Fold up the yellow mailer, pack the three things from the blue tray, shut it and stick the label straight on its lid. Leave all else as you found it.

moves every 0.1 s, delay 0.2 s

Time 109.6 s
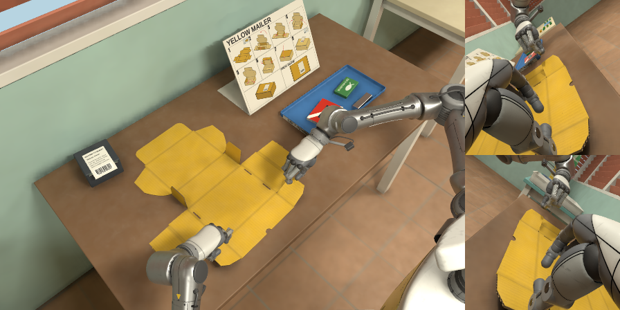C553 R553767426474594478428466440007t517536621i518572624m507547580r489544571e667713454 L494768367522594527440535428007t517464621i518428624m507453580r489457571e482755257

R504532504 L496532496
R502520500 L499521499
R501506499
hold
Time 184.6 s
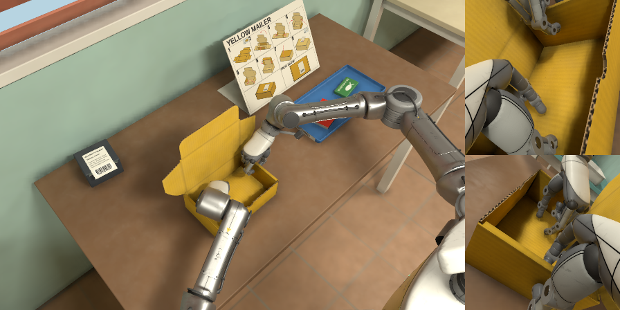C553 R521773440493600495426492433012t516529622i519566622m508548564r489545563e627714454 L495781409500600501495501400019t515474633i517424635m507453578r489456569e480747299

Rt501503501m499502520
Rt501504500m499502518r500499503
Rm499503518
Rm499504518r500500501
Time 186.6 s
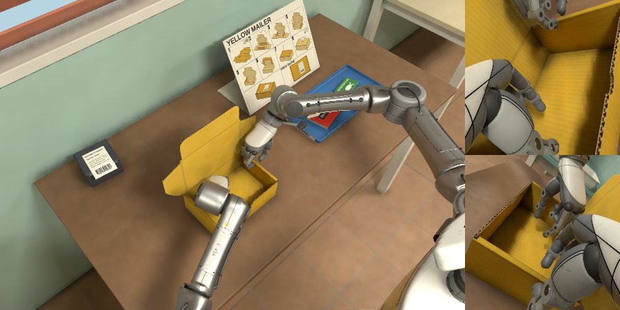C553 R523763441492599493426489433012t516531622i518571623m507547581r489544571e630709455 L495769409500600500494500400026t514479634i517420635m507453579r489456570e478741300

R501481500499500501500e500492501 L511458504500514500500
R502481500499500501500e499491501 L513463504500517500500
R502485500499500501500 L512471503500515500500
R501492499499500501500 L507485501
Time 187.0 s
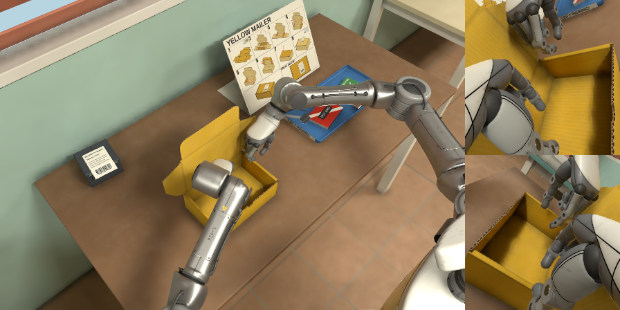C553 R523755441490599492426487434012t516531622i518571623m507547580r489544571e631705455 L499752411500600500476500403028t514480634i517419635m507453580r489456571e475730305

hold
hold
hold
hold
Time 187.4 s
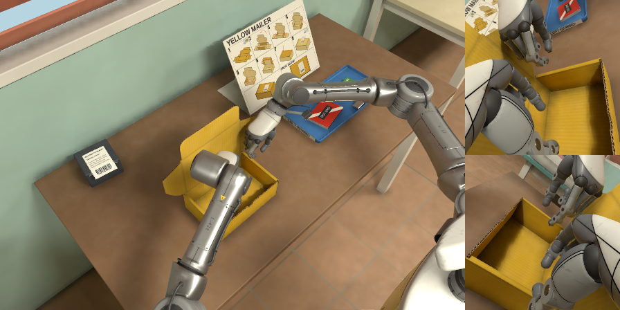C553 R523753441490599491426486434012t516531622i518571623m507547580r489544571e632705455 L501748412500600500470500405028t514480634i517419635m507453580r489456571e475727307

hold
R502500499
hold
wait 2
R512497511500507499500 L488497482501498500500
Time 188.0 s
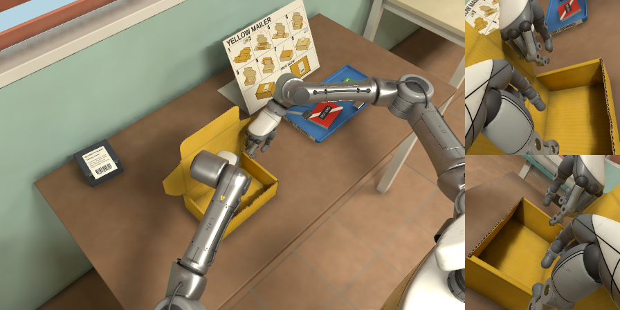C553 R524753441490599491426486434012t516531622i518571623m507547580r489544571e632705455 L501748412500600500470500405028t514480634i517419635m507453580r489456571e475727307

R524494523500513498500 L475493465502496500500
R530492528500516498500 L470491456503495499500
R530492527500516498500e532489501 L470491455502495499500
R529493529500517498500e532486499 L469492456502495499500
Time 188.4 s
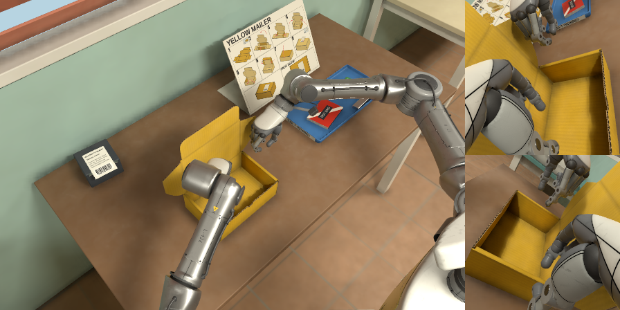C553 R531751449490599492417488445012t516531622i518571623m507547580r489544571e642703456 L493746401500600503474503403028t514480634i517419635m507453580r489456571e472727294

R529493529501517499500 L469492457502495499500
R529493529501516498500 L469492457502495499500
R530492529500516498500 L469492456502494500500
R529493529500516498500 L469492456502494499500
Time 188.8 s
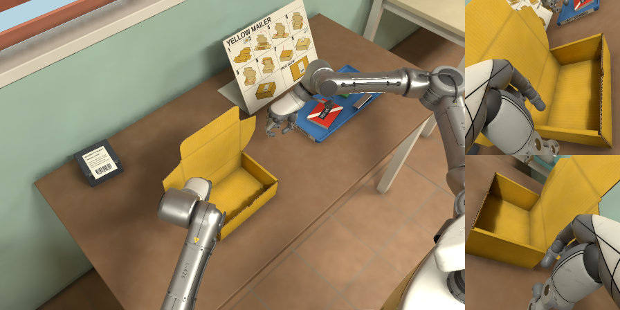C553 R543749462491599495406490467012t516531622i518571623m507547580r489544571e656697455 L480743383501600507481507402028t514480634i517419635m507453580r489456571e470726273

R529493528500516498500 L470492457502495499500
R529493529501516498500e520488495 L469492457502495499500
R529493529501516498500 L470492457502495500500
R529492529501517498500 L470492457502495500500
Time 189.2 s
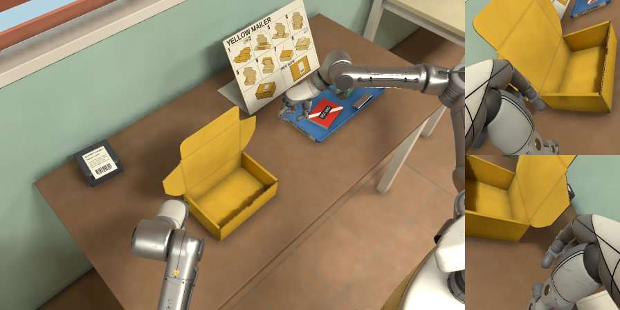C553 R556746474493600496401492490012t516531622i518571623m507547580r489544571e667693453 L467740365501599511489511401028t514480634i517419635m507453580r489456571e472722253

R528494526500516498500 L472493460502495499500
R518495517500510499500 L482495475
L494498491500499500500
hold
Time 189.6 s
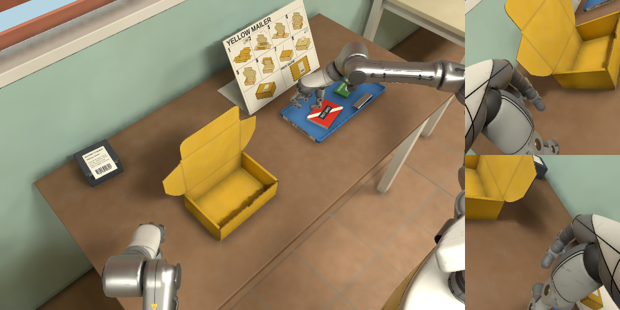C553 R566743485494600498401495511012t516531622i518571623m507547580r489544571e675690451 L456737350501599514496514401028t514480634i517419635m507453580r489456571e477717239

L501500500
R501499499i500501501
Rt499494505i499511503m500501505r500500501
Rt495476511i499528504m498514525r499501514
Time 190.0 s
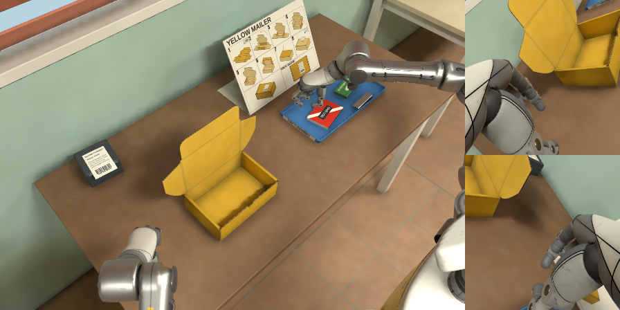C553 R566743485495600498401495511012t516531622i518571623m507547580r489544571e675690451 L455737350501599514496514401028t514480634i517419635m507453580r489456571e477717238

Rt492455508i502553497m498551541r497526542
Rt491441492i505553490m499580530r496574545
Rt494452483i508542485m502580507r498590524
Rt497473484i506522488m502549491r501568499
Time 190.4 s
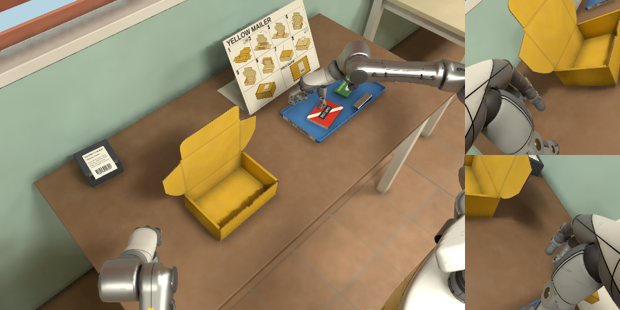C553 R566744485495600498401495511101t509488632i519621624m504592622r487567614e675690451 L455737350501599514496514401028t514480634i517419635m507453580r489456571e477717238

Rm501521491r504529491
Rt500496495r503515492
hold
Lt500501501i500498501
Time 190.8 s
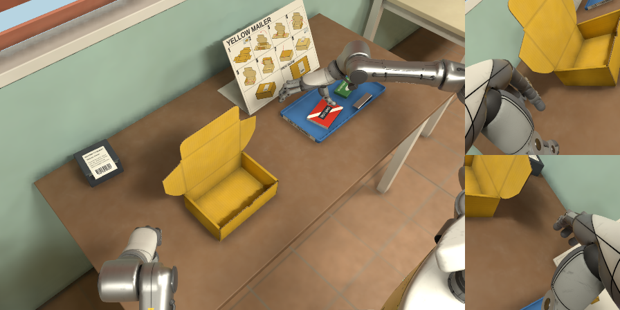C553 R566743485495600498401495511104t506462616i525642612m506641613r488635613e675690450 L456737350501599514496514401028t514480634i517419635m507453580r489456571e477717238

Lt498508502i499490502
Lt497519502i499479501
Lt496525499i500475498
Lt497522497i501480497
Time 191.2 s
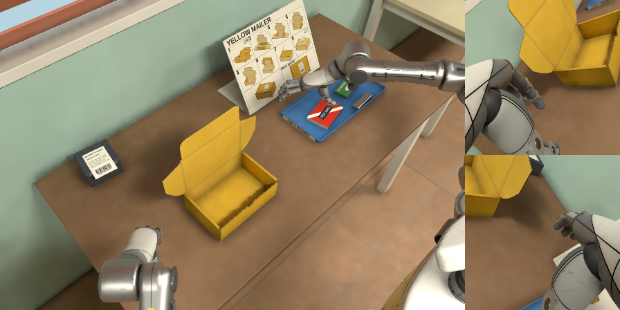C553 R566743485495600498401495511104t506461615i525643612m506642612r489643609e675690450 L456737350501599514496514401041t512488636i516408637m507453580r489456571e477717238

hold
Li500496499
hold
Ri500499500r500499501 Lt500499500
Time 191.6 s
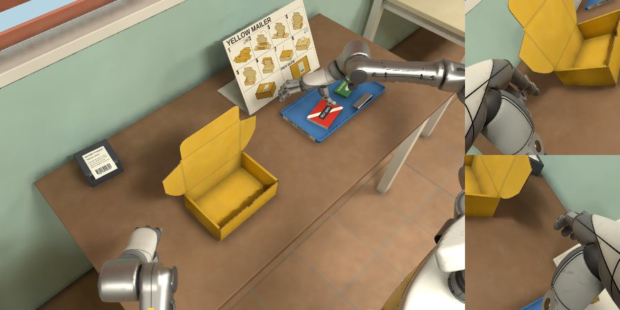C553 R566743485495600498401495511104t506461615i525643612m506642612r489643609e675690450 L456737350501599514496514401072t509509633i517388634m507453580r489456571e477717238

R509500507500504499500t500503502i500496504m500497504r500495504 Lt501493501i500503501
R521502520500511499500t501507505i500493507m500493507r500492507 Lt502490501i500507501
R529504528500516498500t501508509i500490510m500490510r500489509 Lt502488501i500510501
R532505531501518498500t501512510i500489510m500489510r500489510 Lt502489500i500510500
R531505531501518498500t501512507i500488509m500489509r500489509e510497496 Lt502489497i500510500
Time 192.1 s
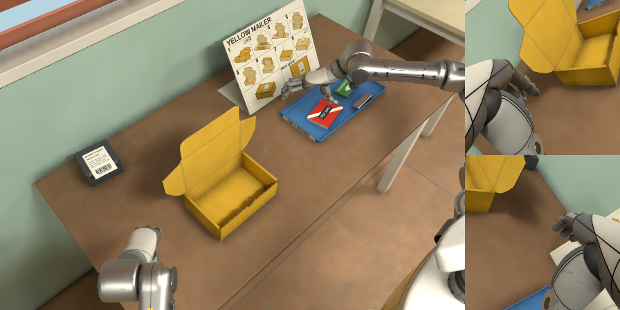C553 R571744491496600498402496521104t506465618i525638617m506638617r489638614e679689449 L455737350501599514496514401062t510502634i516393636m507453580r489456571e477717238

R531504531501517498500t502512505i500488508m500489508r500489509e509497496 Lt503489493i500510496
R530507530501517498500i500489507m500489507r500489508e506501498 Lt503490490i500511493
R530515529501517498500i500489507m500488507r499489507e505505499 Lt503490491i500510490
R523526522501513499500t500502500i500490506m500489505r499494503e502509501 Lt502490494i500510491
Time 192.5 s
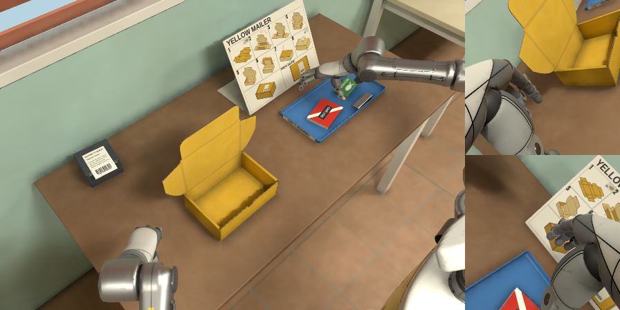C553 R584746504498600499411499545104t507479628i525623628m506624629r489624625e683688447 L456737350501599514496514401040t513487630i516408634m507453580r489456571e477717238

R513539511500507499500t500503501i500495503m500495503r500494502e497514504 Lt502492498i501510495
R504535503t501505503i500496502m500497501r500496501e495512504 Li501510498
R501517500 Li501510500
Rt501505502 Lt500498500i500505500
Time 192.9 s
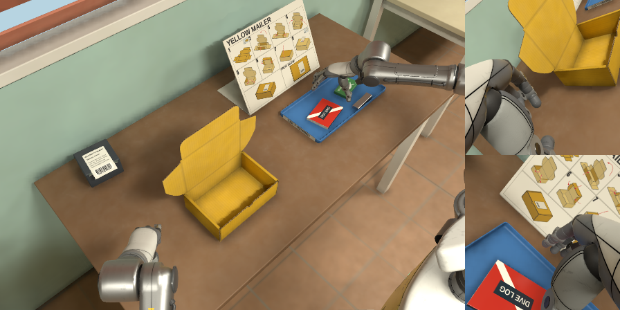C553 R592759512500600499419501558104t508484630i525613635m506613635r489614630e684692448 L456737350501599514496514401023t515476622i517421624m507453580r489456571e477717238

R501498498t500504501i500498501m500499501 Lt500497500i500505500
Rt500512503i500493502m500495501 Lt501495500
Rt500501501i500501500m500499500
Ri500503499 Lt500499500
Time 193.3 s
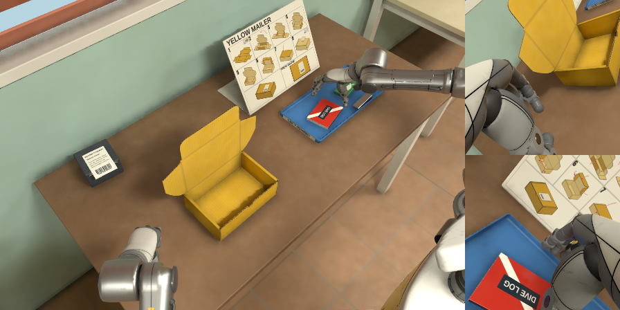C553 R592761512500600500419500558104t509490633i525610636m506612635r488612631e684693448 L456737350501599514496514401016t516473622i518429624m507453580r489456571e477717238

R500499500 Lt500495499i501506498m500500499r500500499
Rm500501500 Lt500498500i500501500m500499500r500501500
Lt500496499i500503499
R500499499 Lt500500501i500497501m500500501
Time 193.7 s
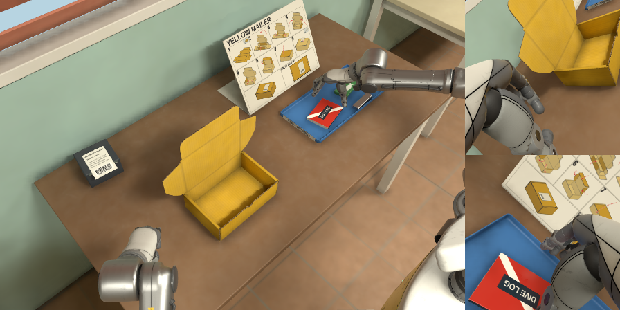C553 R592761512500600499419500558103t509491633i525609636m506611635r488612631e684693448 L456737350501599514496514401010t516469622i518433623m507453580r489456571e477717238

hold
R500503499 Lt500501500
R500517499
R500532500
R500536500501500500500
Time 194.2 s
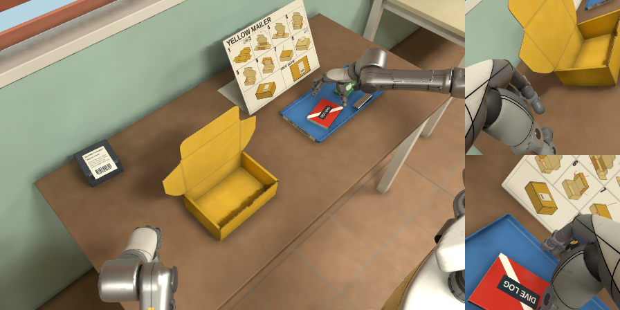C553 R592763512500600500419500558104t509491633i525609636m506611635r488612631e683694448 L456737350501599514496514401010t517468622i518430624m507453580r489457571e477717238

R500532500
R500524499
R500516499
R501507499
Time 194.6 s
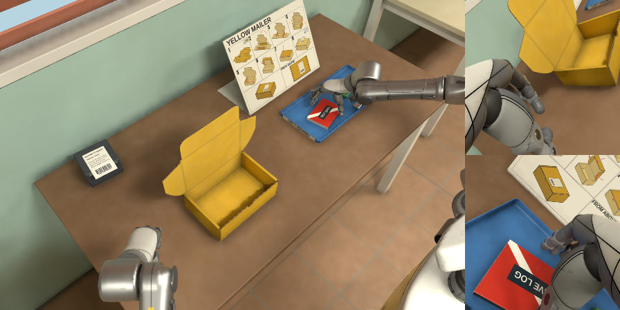C553 R592776513500600500419500558103t509491633i525609636m506611635r488612631e682699449 L456737350501599514496514401010t517468622i518430624m507453580r489457571e477717238

hold
R501500499 L500499499
hold
Rt501503501i500501500m500498500r500497500
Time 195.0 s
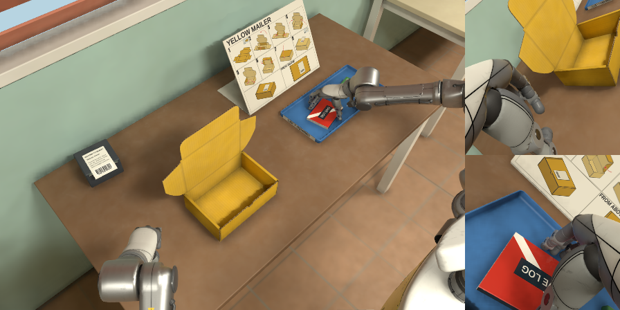C553 R592780513500600500419500558104t509491633i525609636m506612635r488612631e681701450 L455737350501599514496514401010t517468622i518430624m507453580r489457571e477717238

Rt501506501i500498500m500495500r500494500
hold
Ri500497499m500495500r500494500
Rt500502499i500497499m500494500r500494500
Rt500502499i500497499r500494500
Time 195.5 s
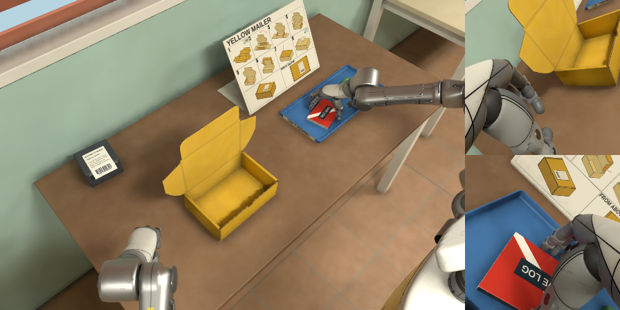C553 R592780513500600500419500558096t510496634i525607636m506609635r489607631e681701450 L455737350501599514496514401010t517468622i518430624m507453580r489457571e477717239

Rt501503499i500495500m500494500r500494500
Rt500501500i500494500m500494500r500499500
Ri500493500
Rt500500501i500499501m500494501
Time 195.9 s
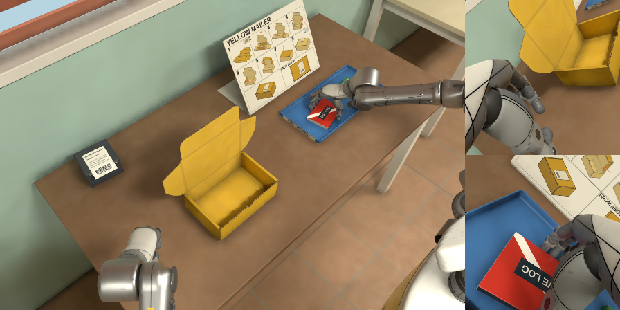C553 R592780513500600500419500558089t510498633i524602635m506603635r489601631e681701450 L455737350501599514496514401010t517468622i518430624m507453580r489457571e477717239

Rm500494501
Ri500501500m500499500
Rt501514501i500492500m500497500r500498500
Rt501526501i500485500m500494500r500496501
R500498499t502534500i499481500m500491500r500495501
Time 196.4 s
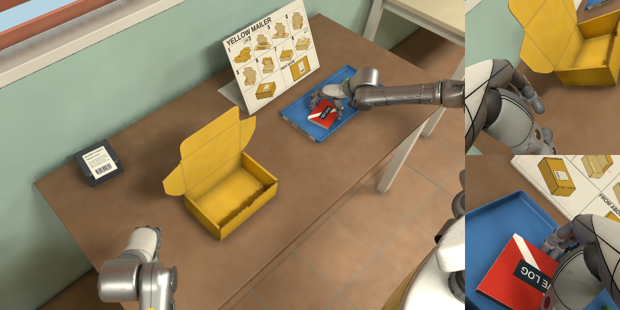C553 R592780513500600500419500558086t510498634i525599635m506600635r489601631e681701450 L455737350501599514496514401010t517468622i518430624m507453580r489457571e477717239

R500493499t501532500m500490500
R500486499t501531500r500496500
R500475499t501531499
R500467499t501531499
R501463499t501531499
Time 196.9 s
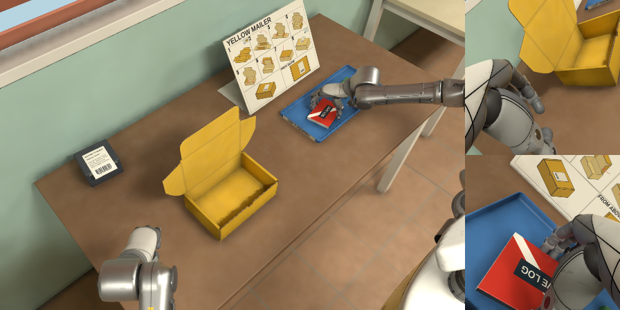C553 R592777513500600500419500558084t510499634i525599635m506600635r489600632e682699449 L455737350501599514496514401010t517468622i518430624m507453580r489457571e477717239

R500466499t501531499r500496500e500485498
R500479499t501531499
R500492499t501531500
Rt501531500
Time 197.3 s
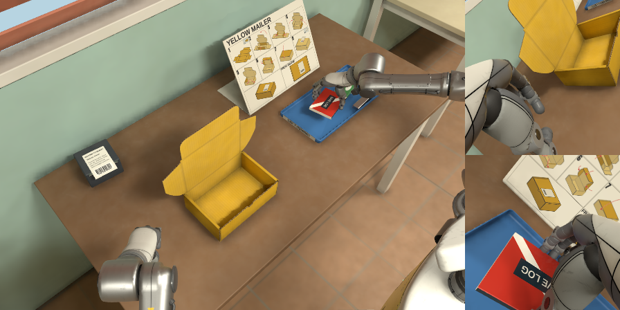C553 R592763513500600501419500558084t510499634i525599635m506600635r489600631e683693448 L455737350501599514496514401010t517468622i518430624m507453580r489457571e477717238

Rt501531500
R500493499t501531499
R498473499t501531499
R492455500t501531499
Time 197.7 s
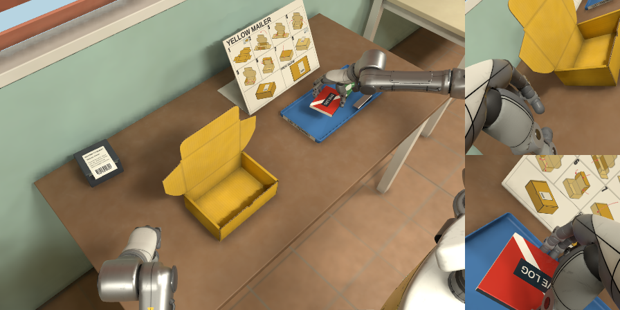C553 R592763513500600500419500558084t510499634i525599635m506600635r489600631e683693448 L455737350501599514496514401010t517468622i518430624m507453580r489457571e477717239

R477452502t500531500m500490499
R462460503500501500500t500531500
R451468505t500531500
R449472505500502500500t500531500
